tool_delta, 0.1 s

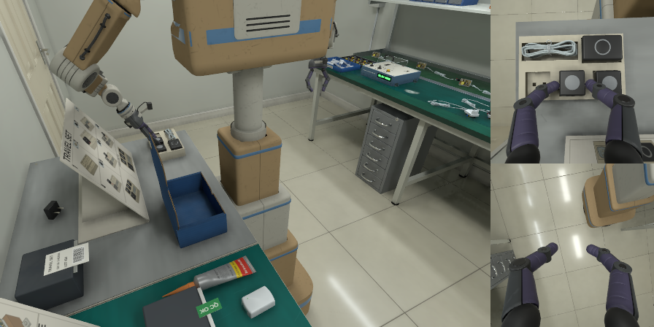R 351 521 1420, 3 94 -35, -98 -4 -18, 46, tips 0 -31 146, 0 31 146. L -369 580 1033, 44 87 21, 43 -1 -90, 42, tips 0 30 146, 0 -29 146. Base. Camera 1480, -1 56 83, 100 1 0

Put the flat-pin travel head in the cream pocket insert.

R500500500500500500499t500500500i500500500 L500500500500500500503t500501500i500498500 B500500500
